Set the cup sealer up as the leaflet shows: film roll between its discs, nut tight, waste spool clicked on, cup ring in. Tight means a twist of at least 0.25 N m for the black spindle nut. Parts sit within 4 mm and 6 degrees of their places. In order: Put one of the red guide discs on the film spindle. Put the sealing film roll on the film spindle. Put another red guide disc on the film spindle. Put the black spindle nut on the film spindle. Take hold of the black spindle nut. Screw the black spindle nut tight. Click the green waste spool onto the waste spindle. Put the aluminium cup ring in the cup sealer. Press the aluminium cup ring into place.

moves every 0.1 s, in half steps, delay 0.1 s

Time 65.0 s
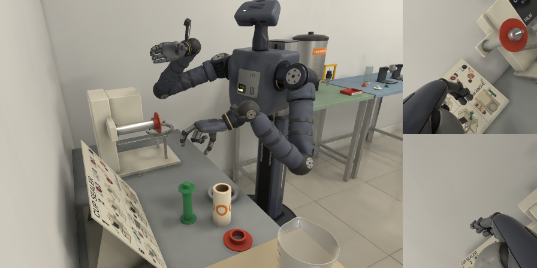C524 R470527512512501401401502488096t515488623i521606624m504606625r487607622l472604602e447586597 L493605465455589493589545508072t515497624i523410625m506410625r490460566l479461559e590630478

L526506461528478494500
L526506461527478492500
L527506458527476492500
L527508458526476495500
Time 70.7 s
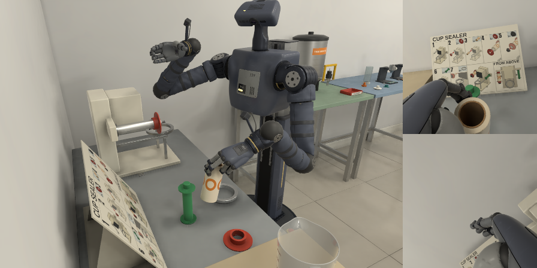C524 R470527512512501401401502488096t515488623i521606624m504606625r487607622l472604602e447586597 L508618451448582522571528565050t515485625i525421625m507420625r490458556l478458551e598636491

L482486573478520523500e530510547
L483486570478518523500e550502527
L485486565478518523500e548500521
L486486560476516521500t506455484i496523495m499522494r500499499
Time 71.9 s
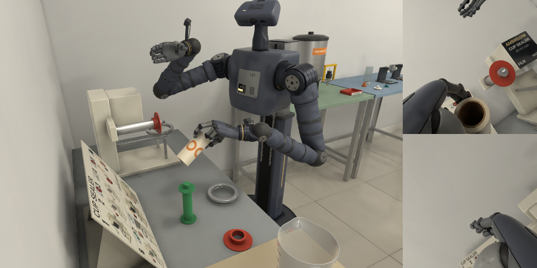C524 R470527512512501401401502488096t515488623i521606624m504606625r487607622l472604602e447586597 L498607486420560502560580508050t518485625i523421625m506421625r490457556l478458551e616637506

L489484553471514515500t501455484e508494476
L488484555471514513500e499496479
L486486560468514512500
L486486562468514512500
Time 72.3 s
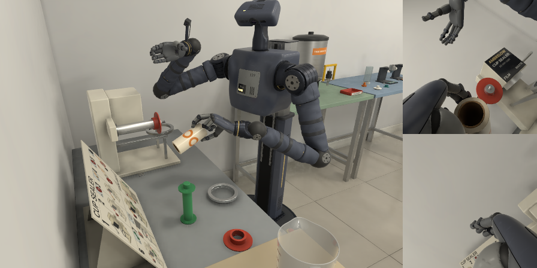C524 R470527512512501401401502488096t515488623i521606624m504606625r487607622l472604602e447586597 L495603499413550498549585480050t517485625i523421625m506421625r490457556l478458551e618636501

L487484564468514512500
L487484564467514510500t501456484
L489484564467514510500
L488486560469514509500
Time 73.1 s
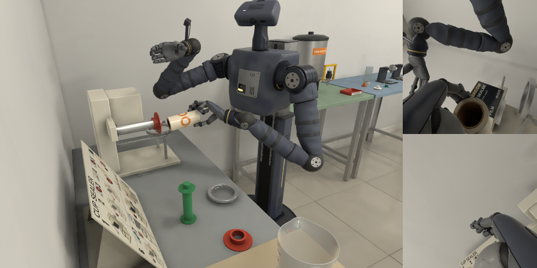C524 R469527512512501401401502488096t515488623i521606624m504606625r487607622l472604602e447586597 L489598523407537495532572438050t515485624i523421625m506420626r490457556l478458551e608636494

L499498509
hold
L500498500t501456485
hold
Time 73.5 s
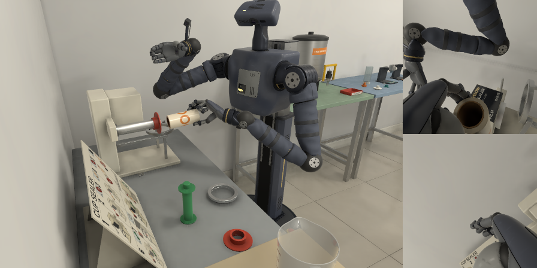C524 R469527512512501401401502488096t515488623i521606624m504606625r487607622l472604602e447586597 L489597524407536495530570436050t515485624i523421625m506420626r490457556l478458551e606636493

hold
L497498499499498503500
L493498498498496505500
L485500495497494510500
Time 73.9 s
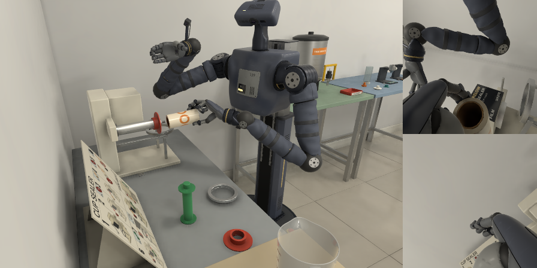C524 R469527512512501401401502488096t515488623i521606624m504606625r487607622l472604602e447586597 L489597524407535495530570436050t514485624i523421625m506420626r490457556l478458551e606636494

L480500492495492510500
L474498488495494508500e482506509
L472498487498496505500e474504499
L467500484e471500489
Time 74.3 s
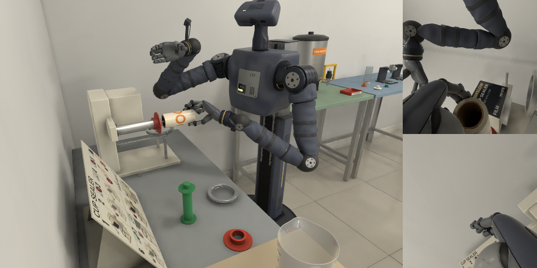C524 R470527512512501401401502488096t515488623i521606624m504606625r487607622l472604602e447586597 L483597522405529489529570435050t514485624i523421625m506420626r490457556l478458551e604637496

L464500483e467496484
L456498480e460492476
L446498475e453490470
L436500470e445484465
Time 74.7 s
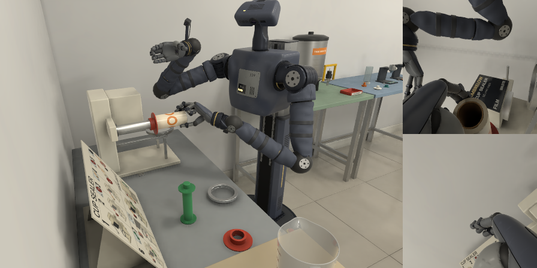C524 R470527512512501401401502488096t515488623i521606624m504606625r487607622l472604602e447586597 L474597518405529489529571435050t514485624i523421625m506420626r490457556l478458551e596637492

L428500466e440478458
L426500465e439474456
L430500466t504456485e442470457
L440500471e452468462
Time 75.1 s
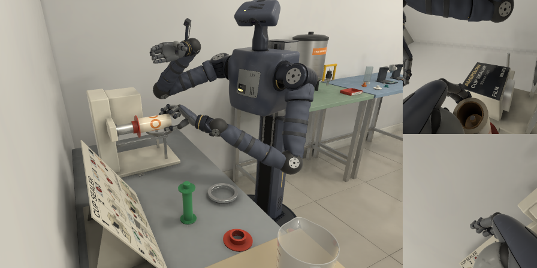C524 R469528512512501401401502488096t515488623i521606624m504606625r487607622l472604602e447586597 L458597510405529489529571435050t514485624i523421625m506420626r490457556l478458551e583632484

L451498477e461470467
L465498485e472476476
L477500489e481484483
L487500492e488490490
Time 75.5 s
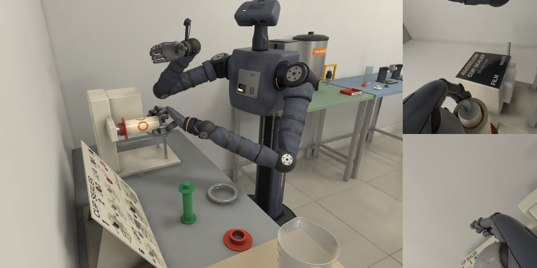C524 R469527512512501401401502488096t515488623i521606624m504606625r487607622l472604602e447586597 L448597506405529489529571435050t514485624i523421625m506420626r490457556l478458551e574626476

L492500496t503466491i499518497m501517495
Lt501488499i499506500m500506499
Lt499501500i499499500m500499500
Lt499502500i499498500m499498500
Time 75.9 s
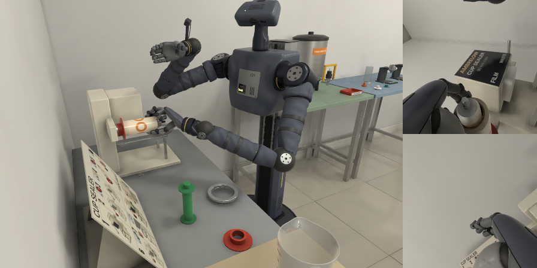C524 R470527512512501401401502488096t515488623i521606624m504606625r487607622l472604602e447586597 L447597505405529489529571435052t515487625i524420626m506420626r490457556l478458551e572624475

Lt499502500i500497500m500497500
Lt499503499i500496500m500496500
Lt500512499i500489500m500489500r500502504l500501504
Lt500511500i500490500l500501503
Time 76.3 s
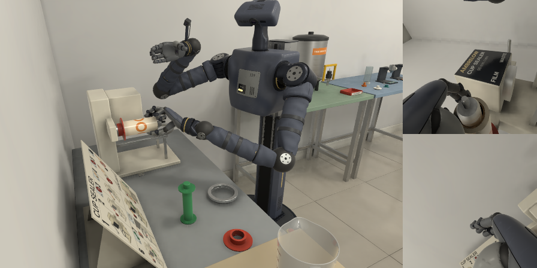C524 R469527512512501401401502488096t515488623i521606624m504606625r487607622l472604602e447586597 L447597505405528489529571435058t514490624i523417626m506417626r490457556l478458551e572624475

Lt501506500i500495499m500495499r500502507l501502506
Lr500500504l500501503
Lt500498500i500501500r500500504l500500503
Ll500500502
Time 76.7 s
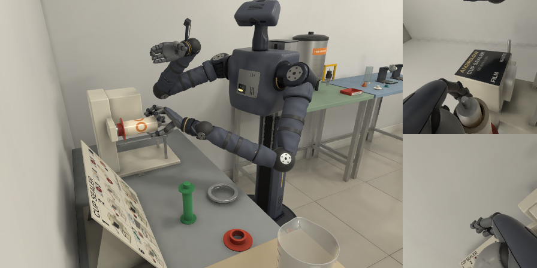C524 R469527512512501401401502488096t515488623i521606624m504606625r487607622l472604602e447586597 L447597505405528489529571435075t515499624i523408625m506408625r490459563l478460557e572624475

Lr500500502
Lr500500502
Ll501500501
Lr500501501
L505500502
L513500506
L526498512
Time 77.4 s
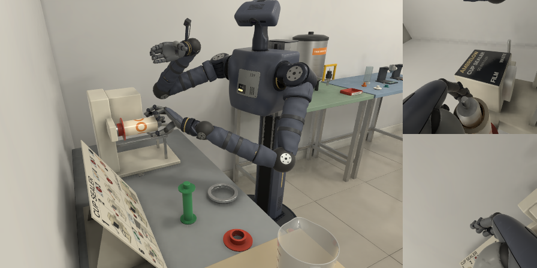C524 R469527512512501401401502488096t515488623i521606624m504606625r487607622l472604602e447586597 L447597505405528489529571435074t515498624i523409625m506408625r490460566l479461559e573625475

L538498516
L552500520
L559504517499498498500
L563508503500496494500
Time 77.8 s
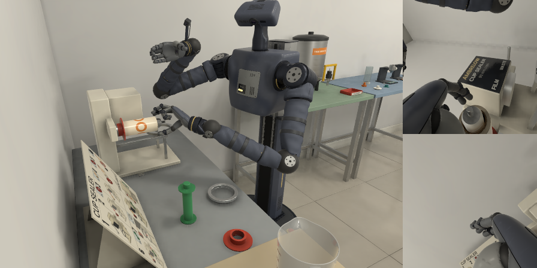C524 R469527512512501401401502488096t515488623i521606624m504606625r487607622l472604602e447586597 L454597508405528489529571435074t515498624i523409625m506408625r490460566l479461559e579629480

L560512485500496489500t500495500i500504500m501504500
L559518462498494484500t500494500i500505500m501505500e558506500
L556524444499492479500t500494500i500505500m500505500
L553528430498490477500t500499500i501500500m500501500
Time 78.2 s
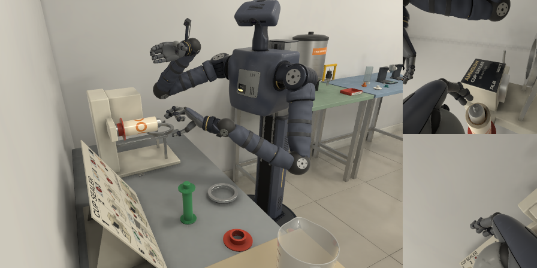C524 R470527512512501401401502488096t515488623i521606624m504606625r487607622l472604602e447586597 L469600505408536485537568436067t515494624i523412625m507412625r490460566l479461559e592633483

L552530421499488475500t501489500i500505500m500505500r500500499l500500499
L554530419499486475500t500498500i500503500m500503500r500499500l500501500
L554530421500486477500t500491500i500505500m500505500r500500499e556476473
L556532425502488476500t500504500i500499500m500500501r500500501l500500501e560472476
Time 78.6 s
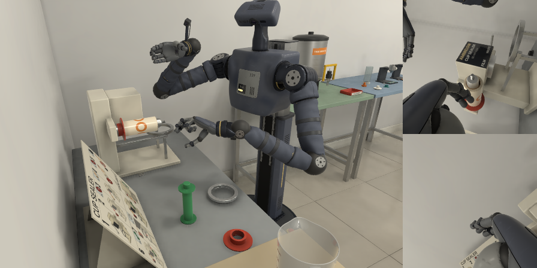C524 R470527512512501401401502488096t515488623i521606624m504606625r487607622l472604602e447586597 L481607488418552477554559440055t515487624i523417625m506416625r490460566l479461559e605629476

L558532424503486478500i500499500m500499500
L560532425501486478500t500505500
L563534428503486478500
L561532427503486480500
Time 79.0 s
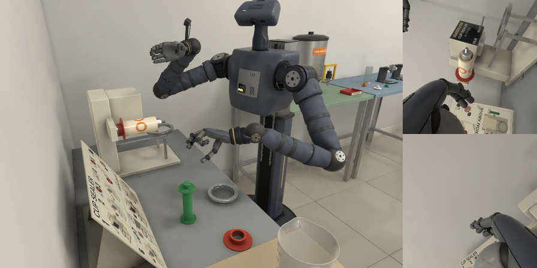C524 R470527512512501401401502488096t515488623i521606624m504606625r487607622l472604602e447586597 L495615471430565470569549447058t515490624i524417625m506416625r490460567l479461560e618621471

L556534425503486480500r500500499e550456480
L549534418504490477500e537454474
L544534416503492473500
L536534412504494471500
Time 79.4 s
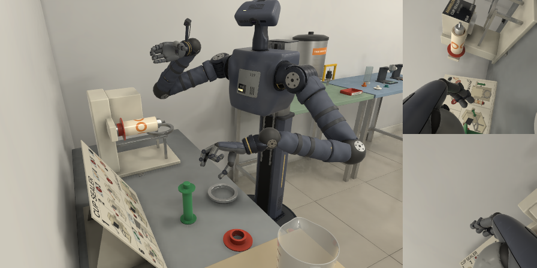C524 R470527512512501401401502488096t515488623i521606624m504606625r487607622l472604602e447586597 L506622457442575467579540454059t515490624i524417625m506416625r490460566l479461560e630611466

L531534408504496471500
L528536407504496471500
L528536407504498471500
L527534409505498473500
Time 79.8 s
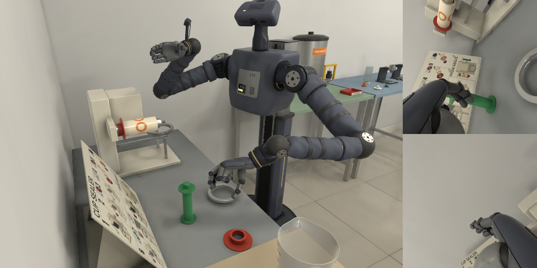C524 R470527512512501401401502488096t515488623i521606624m504606625r487607622l472604602e447586597 L516631434464587468589522459059t515490624i524417625m506416625r490460566l479461560e629602458

L524532415503498473500
L521528429503498478500
L516522443502498482500
L510514462502498487500
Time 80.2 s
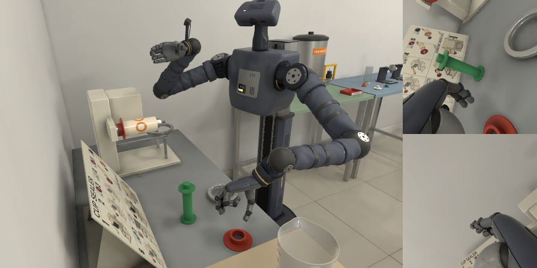C524 R470527512512501401401502488096t515488623i521606624m504606625r487607622l472604602e447586597 L522639416481594471592506460059t515490624i524416625m506416625r490460566l479461560e622600453

L507508478501498491500
L503504490
L501500497
hold
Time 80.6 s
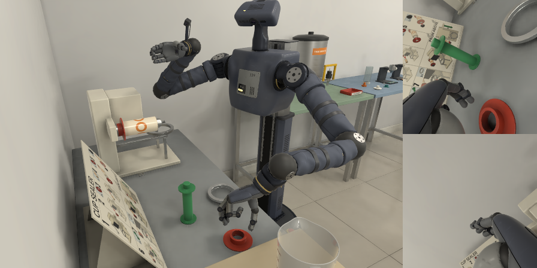C524 R470527512512501401401502488096t515488623i521606624m504606625r487607622l472604602e447586597 L524641410488595472592500461059t515490624i524416625m506416625r490460566l479461560e618600451

hold
L500506500
L500516500
L500528500
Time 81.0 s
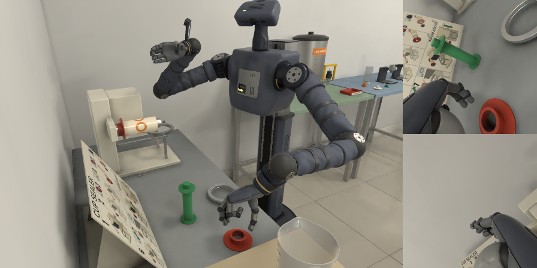C524 R470527512512501401401502488096t515488623i521606624m504606625r487607622l472604602e447586597 L524641410488595471592500461059t515490624i524416625m506416625r490460566l479461560e618600451

L500536500
L501536502
L501534502
L500524500
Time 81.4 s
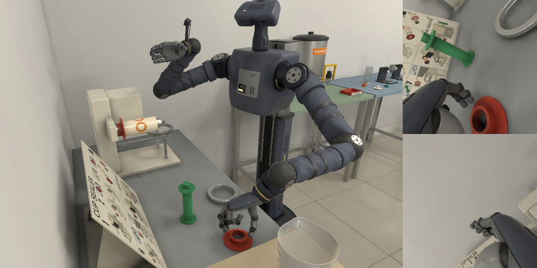C524 R470527512512501401401502488096t515488623i521606624m504606625r487607622l472604602e447586597 L524648410488595471592500461059t515490624i524416625m506416625r490460566l479461560e618602453

L498512501
L500504500
hold
hold
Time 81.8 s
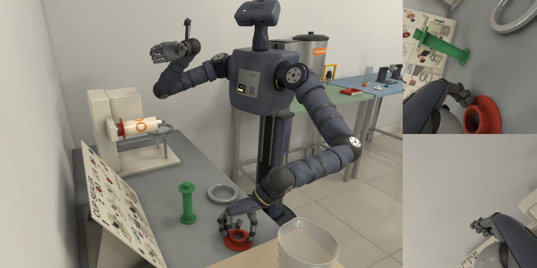C524 R470527512512501401401502488096t515488623i521606624m504606625r487607622l472604602e447586597 L524652410488595471592500461059t515490624i524416625m506416625r490460566l479461560e617604454

L500500500t500495500i500504500m500504500
Li500505500m500505500
Lt500495500i500505500m500505500
Lt500496500i500505500m500505500
Lt500496500i500505500m500505500
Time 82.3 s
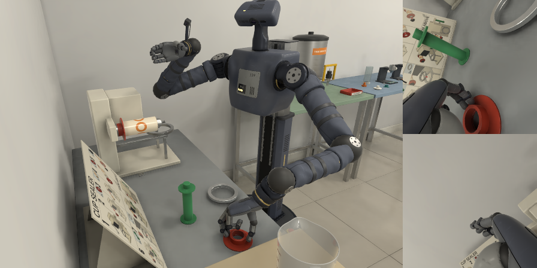C524 R470527512512501401401502488096t515488623i521606624m504606625r487607622l472604602e447586597 L524652410488595471592500461050t515486624i523421625m506421625r490460566l479461560e617604454

Lt500501500i500505500m500505500
Lt500499500i500501500m500501500
Lt501488498i500504499m500504499r500500499l500500499
Lt502475495i499509498m500508497r500500497l501500497
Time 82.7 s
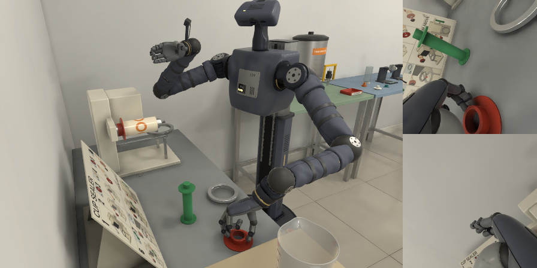C524 R470527512512501401401502488096t515488623i521606624m504606625r487607622l472604602e447586597 L524652410488595471592500461046t515486624i524425626m506425625r490460566l479461560e617604454

Lt502470493i499513497m499512496
Lr500500497l501499497
Lt502471493i499515497m500514496r500500497
Lr500500497l500500498
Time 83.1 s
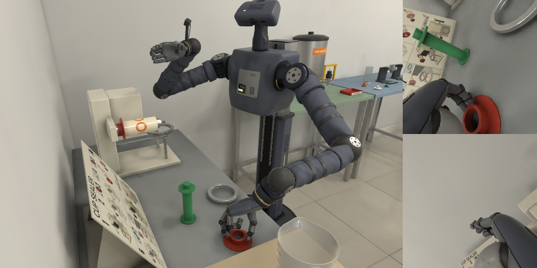C524 R470527512512501401401502488096t515488623i521606624m504606625r487607622l472604602e447586597 L524652410488595471592500461042t515482624i524425625m506425625r490460563l479461557e617604454

Li498515497r500500497l500500498
hold
Lr500499497l500499498
L500496500
L501488502
